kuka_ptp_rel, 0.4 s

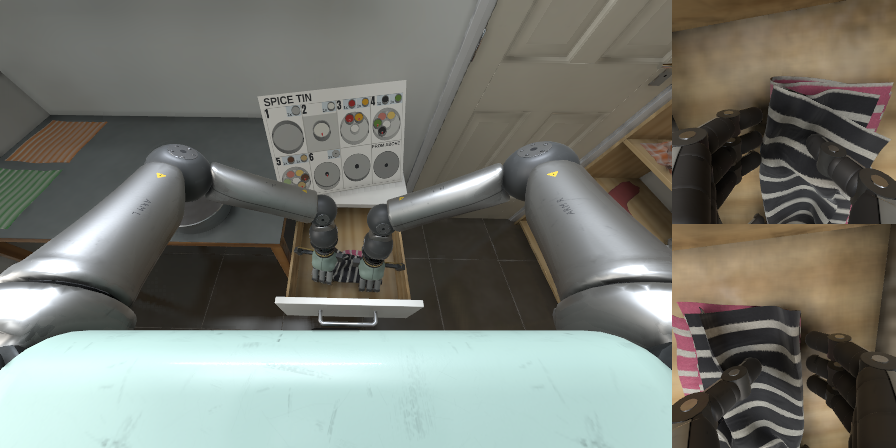R joints 79 22 -125 106 -56 -17 -5, 370 -108 628, -5 0 -100, -100 6 5, 40, tips 0 -30 145, 23 28 147, 0 28 146, -23 28 147. L joints 77 11 -119 94 -60 -11 -21, 396 32 629, -7 0 -100, 97 -23 -7, 39, tips 0 29 145, 23 -28 147, 0 -27 147, -23 -28 147. Torso joints 661. Base. Head 0 58. Camera 124 0 1373, 53 0 -85, 0 -100 0

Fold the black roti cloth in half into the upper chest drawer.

R: PTP_REL {A1 -1.09, A2 -0.38, A3 -0.34, A4 -1.40, A5 0.79, A6 -0.28, A7 -0.91}
R: GRIP(39.4)
L: PTP_REL {A1 -0.99, A2 -0.29, A3 -0.52, A4 -1.40, A5 0.85, A6 -0.30, A7 -0.98}
L: GRIP(39.5)
